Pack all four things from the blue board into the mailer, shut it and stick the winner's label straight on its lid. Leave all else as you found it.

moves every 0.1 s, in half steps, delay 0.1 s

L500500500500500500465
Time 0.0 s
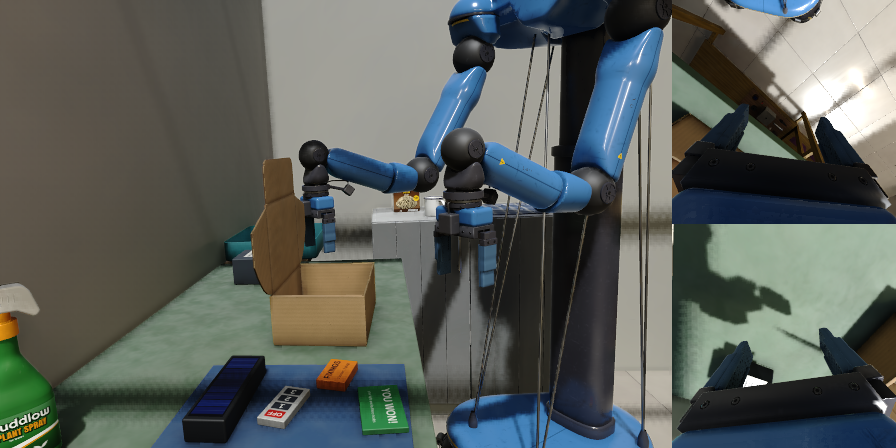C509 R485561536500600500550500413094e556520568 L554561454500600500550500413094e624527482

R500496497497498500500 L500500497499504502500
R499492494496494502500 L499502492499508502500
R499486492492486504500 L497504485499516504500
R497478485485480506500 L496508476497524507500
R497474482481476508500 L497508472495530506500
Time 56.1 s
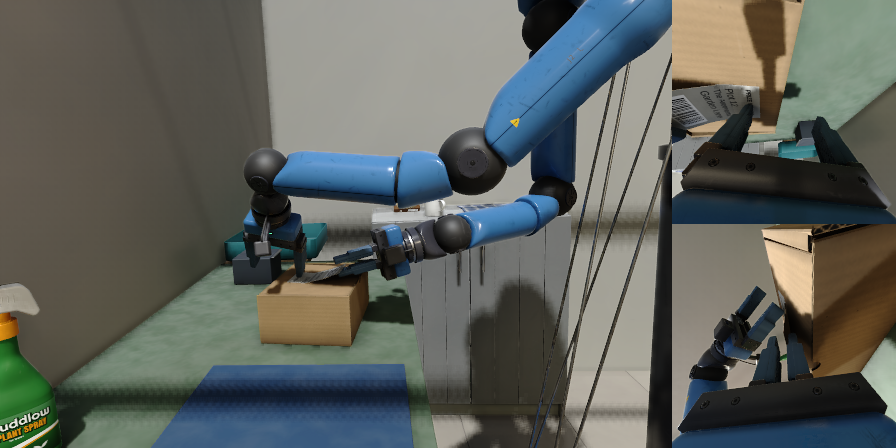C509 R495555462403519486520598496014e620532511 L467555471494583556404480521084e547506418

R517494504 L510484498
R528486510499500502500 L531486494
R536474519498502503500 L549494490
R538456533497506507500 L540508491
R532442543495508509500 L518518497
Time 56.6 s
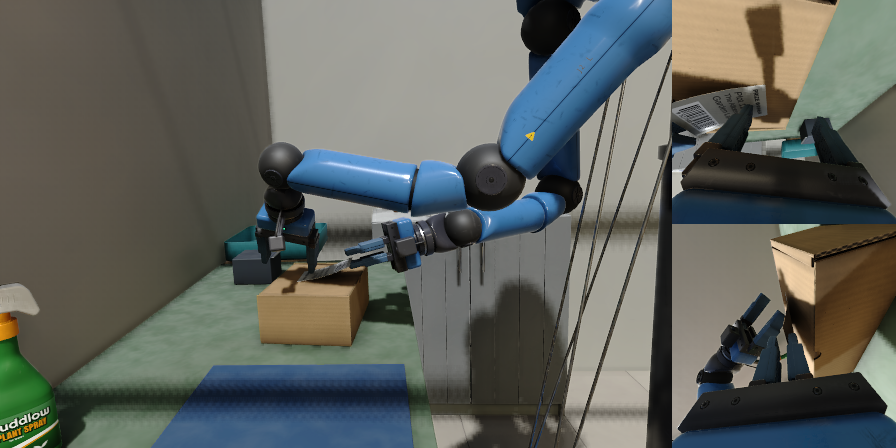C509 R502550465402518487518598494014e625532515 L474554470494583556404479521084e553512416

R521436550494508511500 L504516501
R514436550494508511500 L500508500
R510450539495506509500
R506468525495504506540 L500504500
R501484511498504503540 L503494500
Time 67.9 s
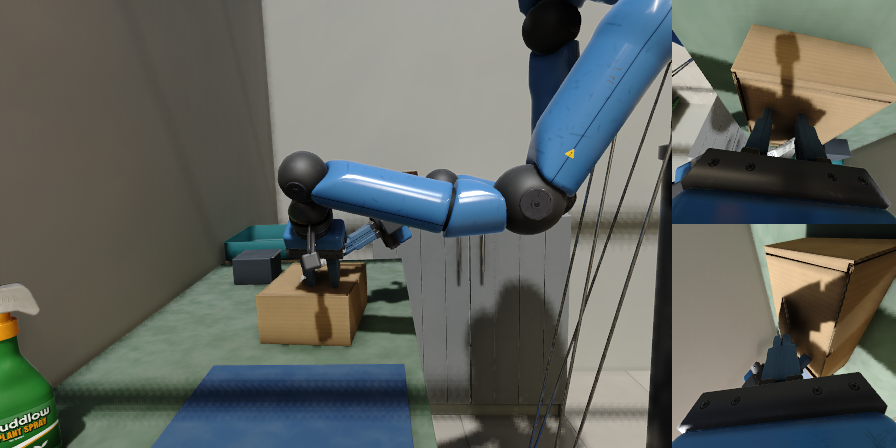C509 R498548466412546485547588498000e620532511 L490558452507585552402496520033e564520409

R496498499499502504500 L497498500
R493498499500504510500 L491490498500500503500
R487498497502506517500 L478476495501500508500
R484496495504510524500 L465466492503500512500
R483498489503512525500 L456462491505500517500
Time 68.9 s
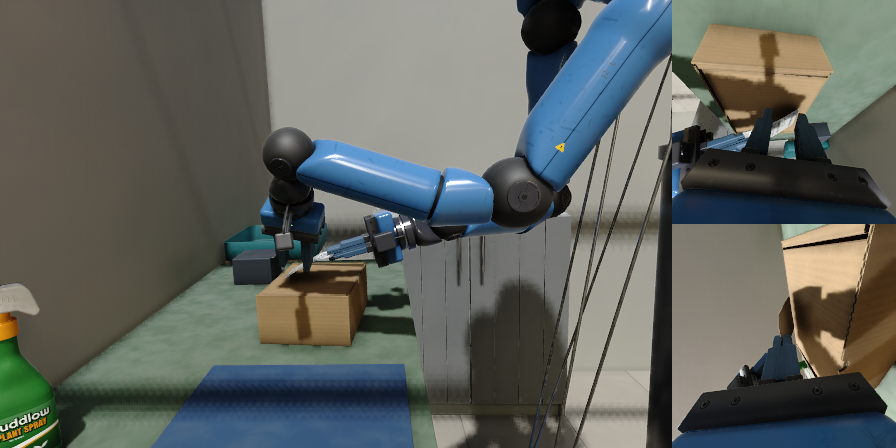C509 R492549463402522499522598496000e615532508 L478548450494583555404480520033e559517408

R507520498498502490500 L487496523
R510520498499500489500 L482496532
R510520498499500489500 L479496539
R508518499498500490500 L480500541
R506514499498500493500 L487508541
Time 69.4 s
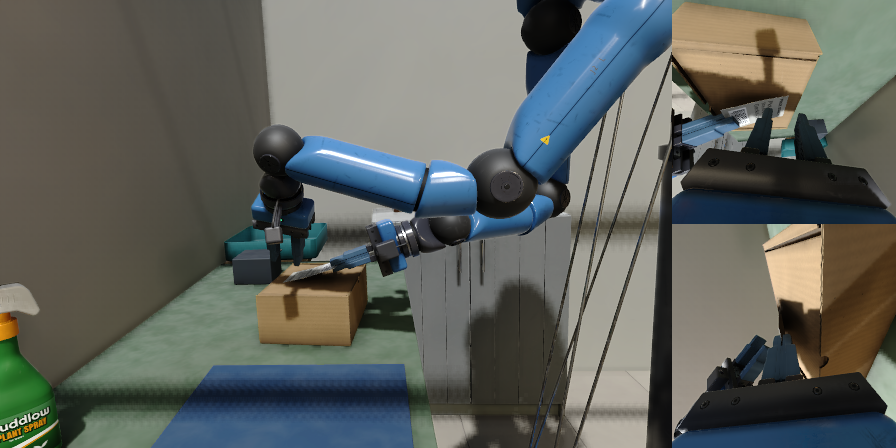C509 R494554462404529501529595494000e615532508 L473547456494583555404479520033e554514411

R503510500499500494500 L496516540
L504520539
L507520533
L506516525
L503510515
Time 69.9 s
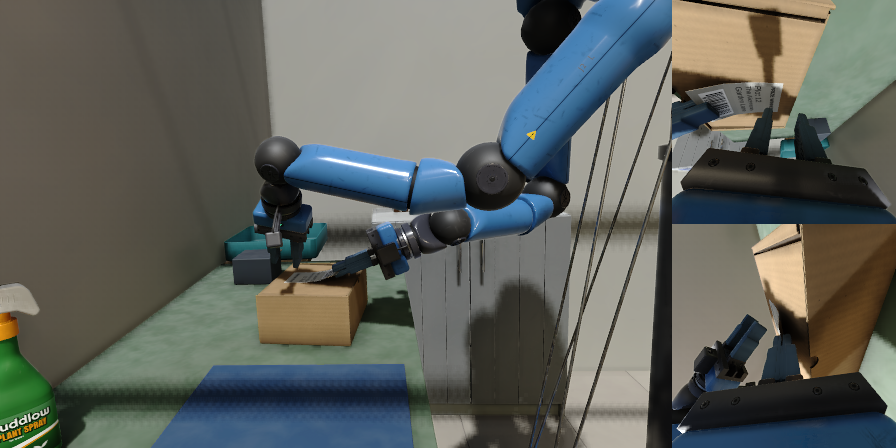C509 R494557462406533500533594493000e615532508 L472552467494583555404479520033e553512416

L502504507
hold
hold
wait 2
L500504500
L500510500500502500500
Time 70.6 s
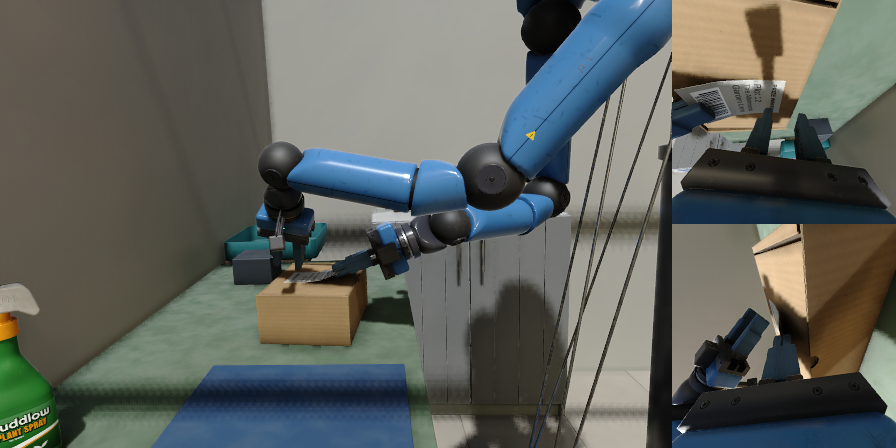C509 R494557462406533500533594493000e615532508 L472553469493583555404479520033e553512416

L499516502
R500500500500500500514 L499520502
L499516502499502502500
L500512500
R500498500
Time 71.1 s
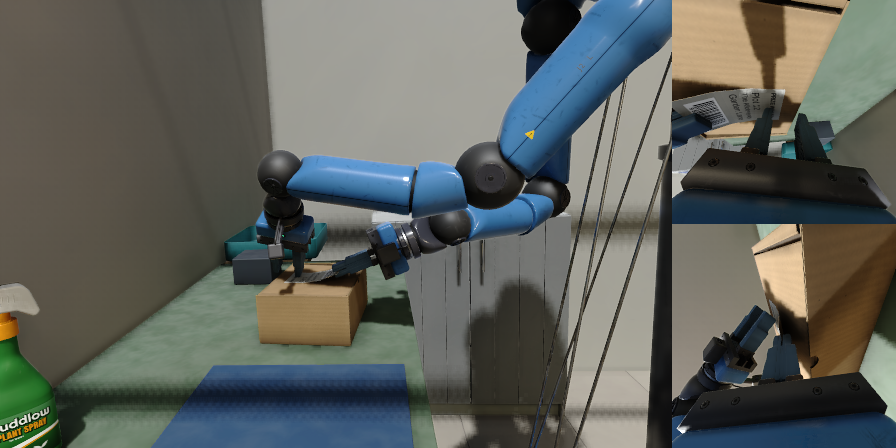C509 R494557462406533500533594493000e615532508 L472557470494583555405479521033e553512416

R500496500 L499512502
hold
L500512500500500500500
hold
hold
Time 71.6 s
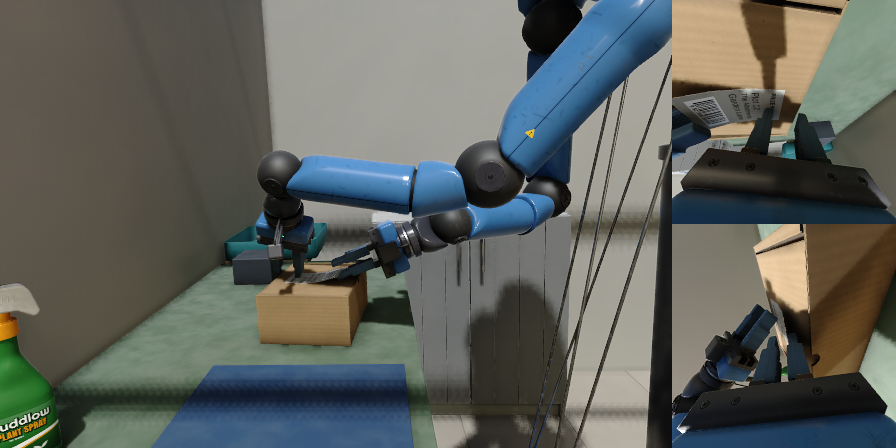C509 R495556462406533500533594493014e615532508 L472557470494583556405479521033e552511417

R504498501
R513494500
R523488503
R531480509499500502500
R531464522496502505500
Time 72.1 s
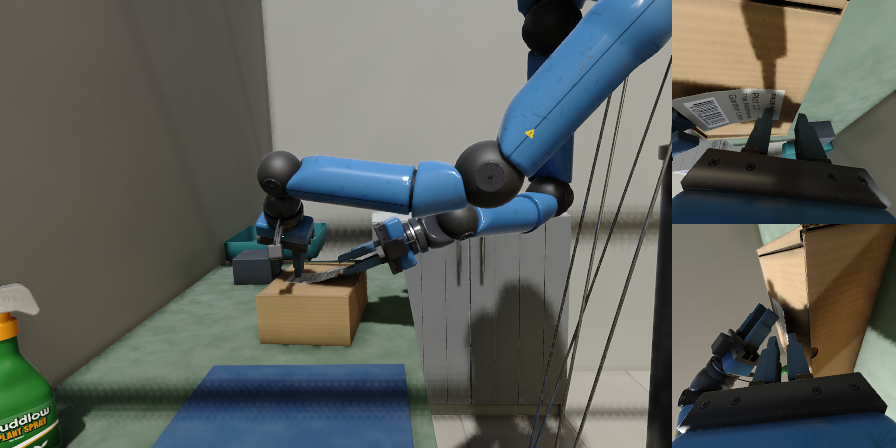C509 R499554462406533500533594493014e617532510 L472557470494583556405479521033e552511417

R529450534494506508500
R523442542493506509500
R516440544491506511540
R508452535493506509540
R502470522496504505540
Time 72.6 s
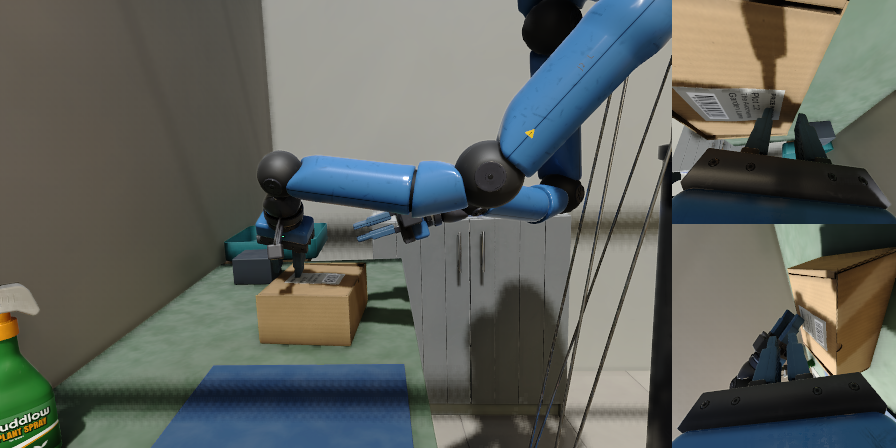C509 R506539472403525503525596486014e627532516 L472557470494583556405479521033e552511417

R500488513499502502540
R499498504499502502540
R497500500500500500540
R496500499500500500540
hold
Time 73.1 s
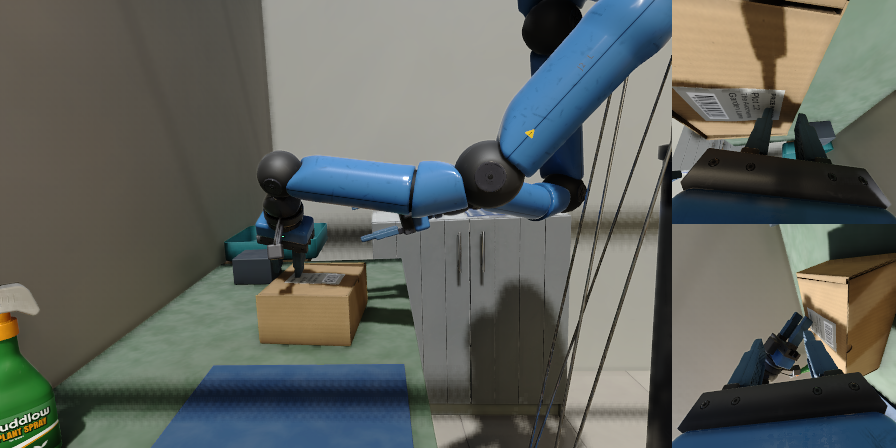C509 R507536474403524504523596484054e629531518 L472557470494583556405479521033e552511417

hold
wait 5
R497502500
hold
hold
L502498501
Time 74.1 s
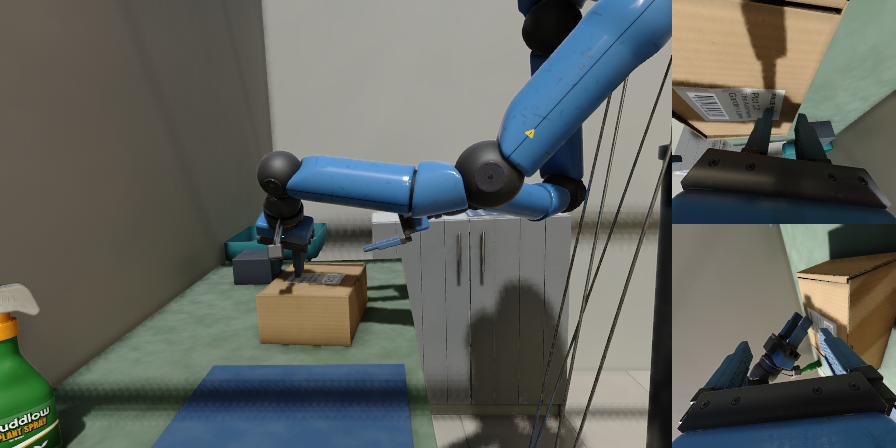C509 R506536474403524504523596484094e628531517 L472557470494583556405479521033e552511417

L507486501
L531486494
L553494488
L543510491
L518520497
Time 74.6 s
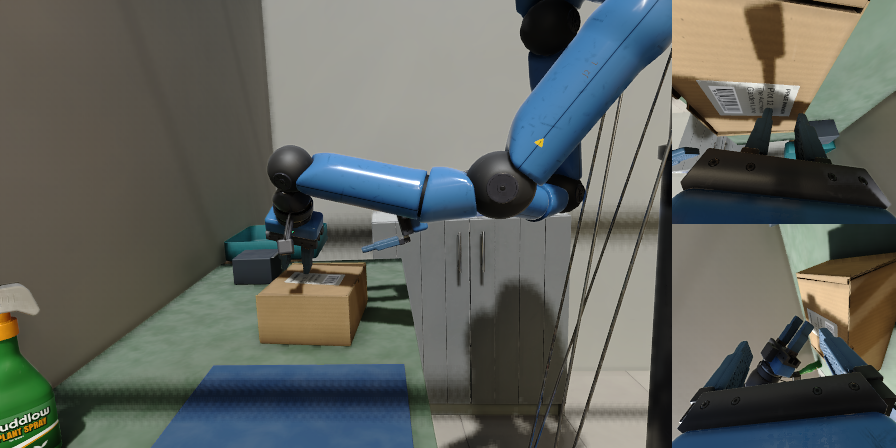C509 R506537474403524504523596484094e628531517 L478555468494583555405479521033e559516415

L503518500
L500512500
hold
hold
hold
L500508500
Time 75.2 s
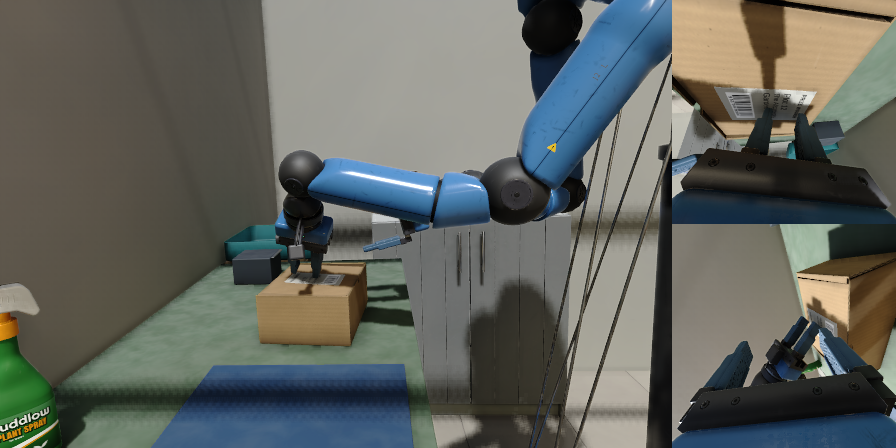C509 R506536474403524504523596484094e628531517 L481557468494583556405479521033e561518415

L500498500
L506486499
L531484494
L554494487
L543510491
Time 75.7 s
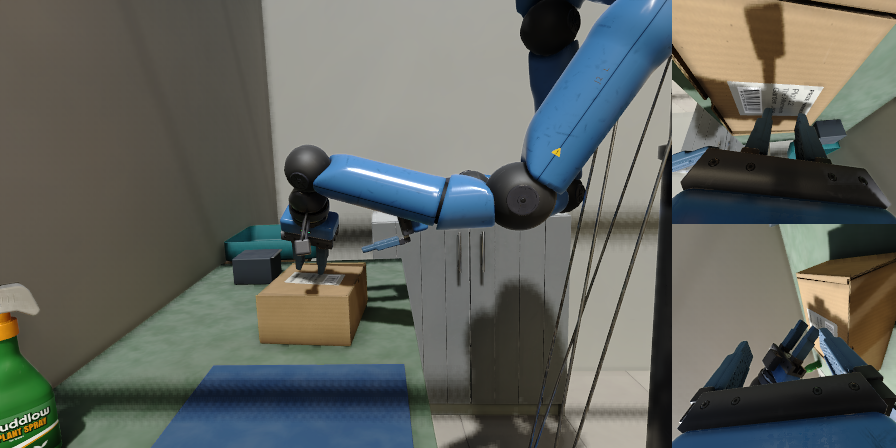C509 R506537474403524504523596484094e628531517 L485555467494583555405479521033e563519414

L518522497
L503520500
hold
L497510500
hold
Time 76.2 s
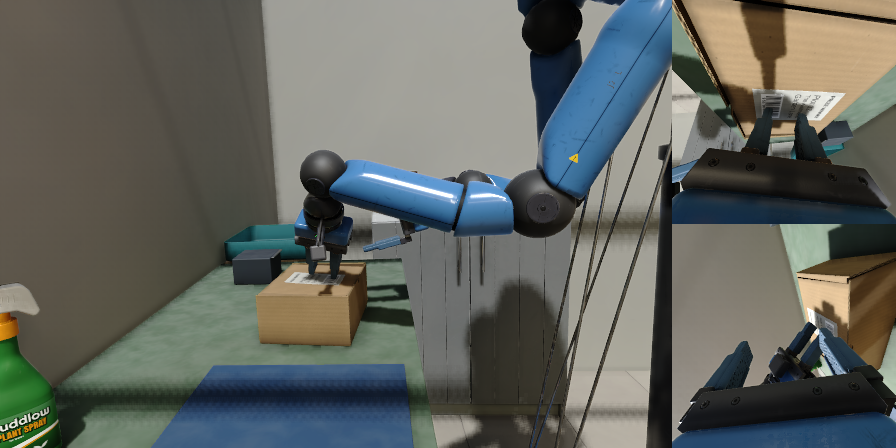C509 R506536474403524504523596484094e628531517 L490557466494583556405479521033e569522413

hold
L498508499
L498498499
L497482495500500500540
L491458483500500500540
L487442469499500502540
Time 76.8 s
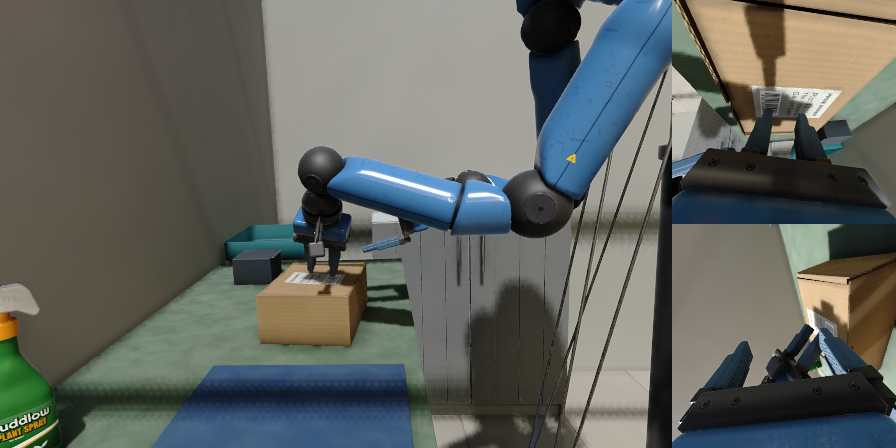C509 R506537474403524504523596484094e628531517 L489555465495583556404480521033e568522412

L483438458499500502540
L479442453500500500533
L483458461
L489474476
L494488488
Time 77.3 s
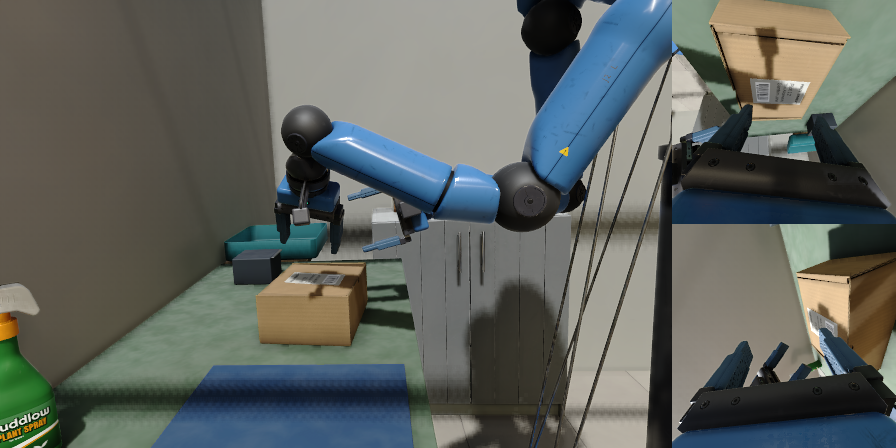C509 R506536474403524504523596484094e628531517 L484540454494583555405479521084e562519410

hold
hold
hold
L493506509
L481512518
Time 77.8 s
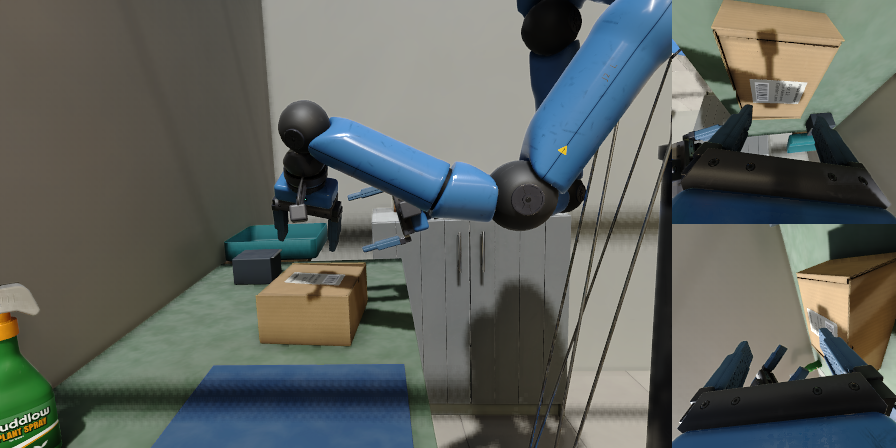C509 R506536474403524504523596484094e628531517 L484540454494583555405479521084e561519409

L465520531
L452526544
L443532552
L442534553
L452534544
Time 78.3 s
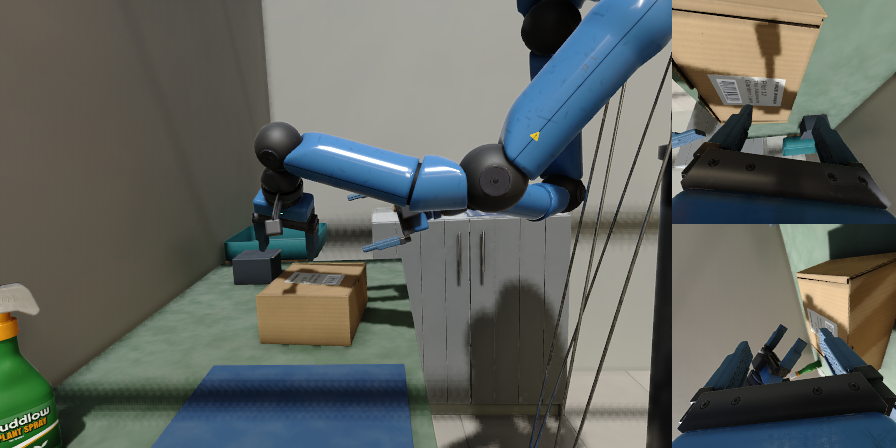C509 R506536474403524504523596484094e628531517 L472547465495583555404480522084e553512414

R500500500 L465534534
L481532521
L494528511
L500520503
L500512500
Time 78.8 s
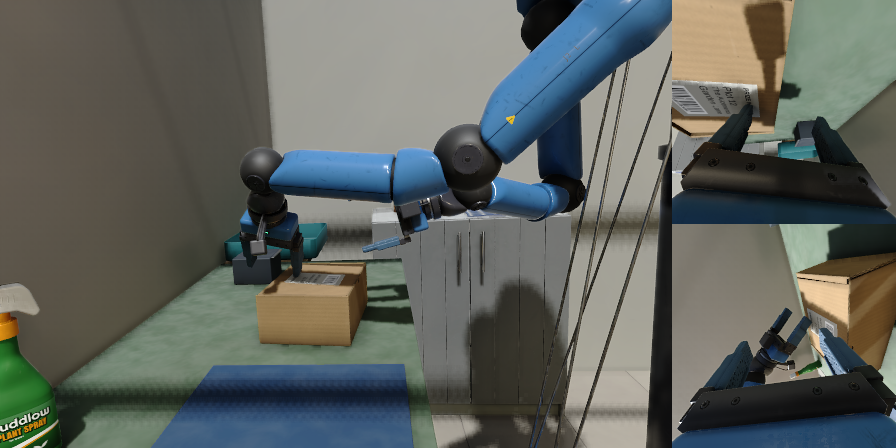C509 R506537474403524504523596484094e628531517 L465555471495583555405479521084e546505418

L500512500500498500500
hold
hold
L502510501
L502498497
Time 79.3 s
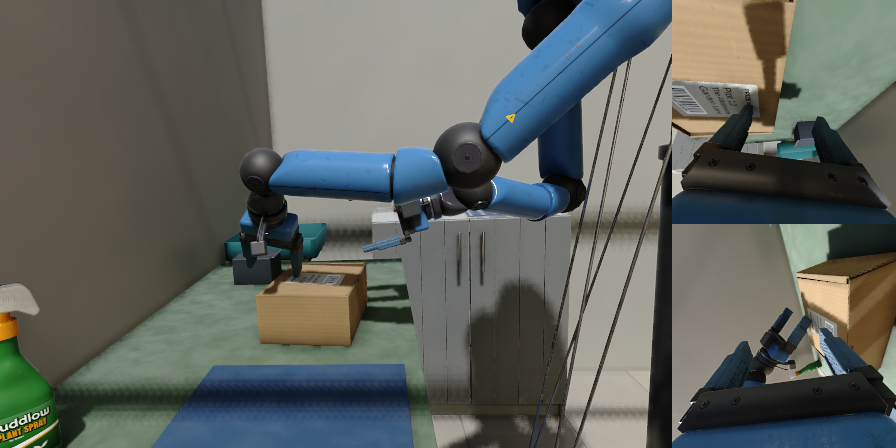C509 R506536474403524504523596484094e628531517 L465555471495583555404480521084e545505418

L506482492
L513460477
L521442461
L530440447
L532446441
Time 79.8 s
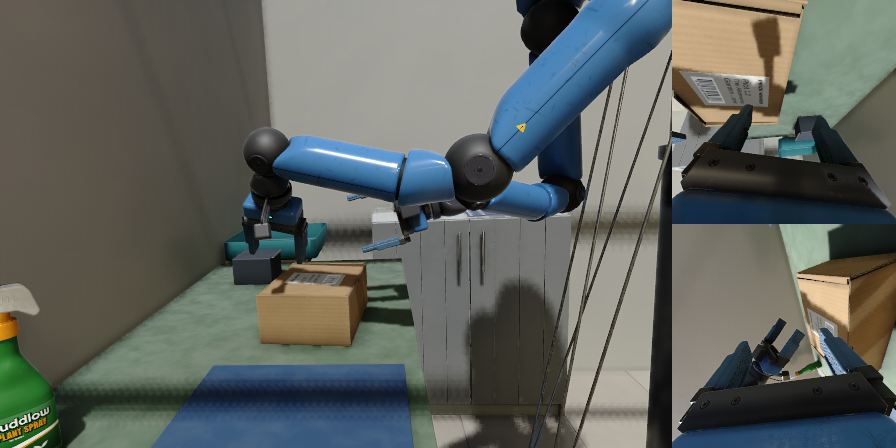C509 R506537474403524504523596484094e628531517 L469546465494583555404479520084e549509416

L526462454
L515476471
L508488486
hold
L500500500
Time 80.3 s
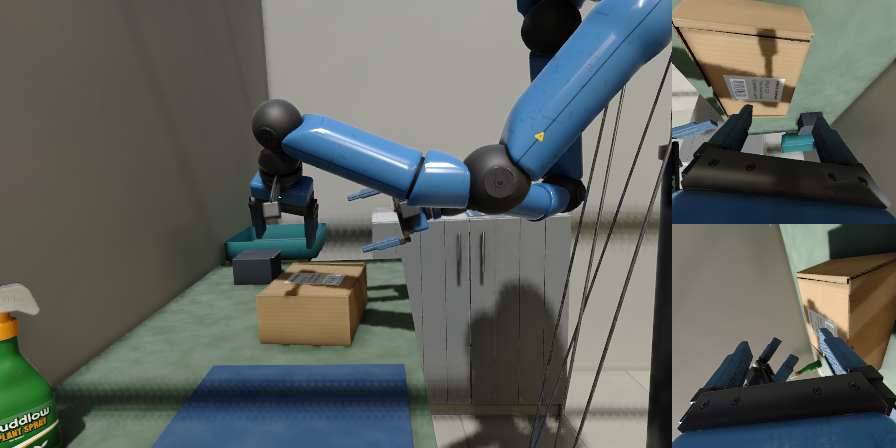C509 R506537474403524504523596484094e628531517 L474538456494583555404479520084e553513411

hold
hold
hold
hold
hold
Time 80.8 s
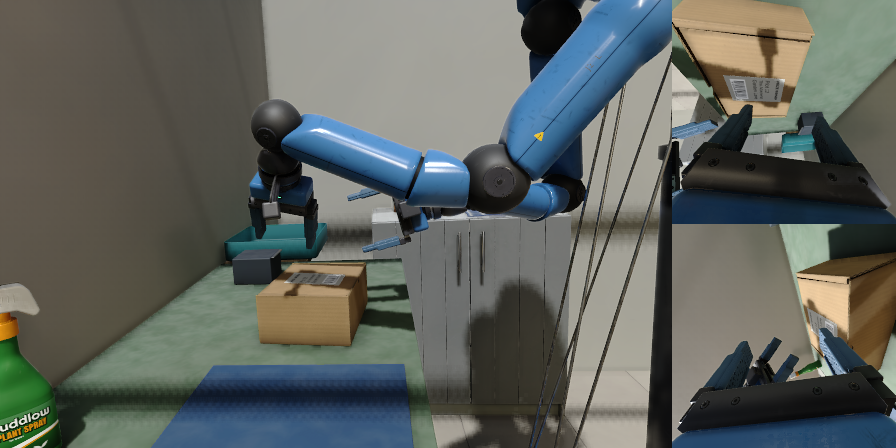C509 R506537474403524504523596484094e628531517 L474538456494583555404479521084e553513411

hold
hold
hold
hold
hold
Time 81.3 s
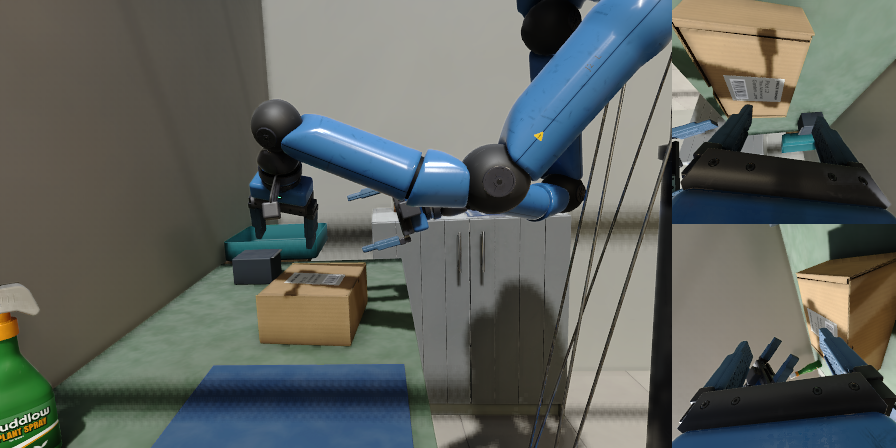C509 R506537474403524504523596484094e628531517 L474538456494583555404479521084e553513411

done
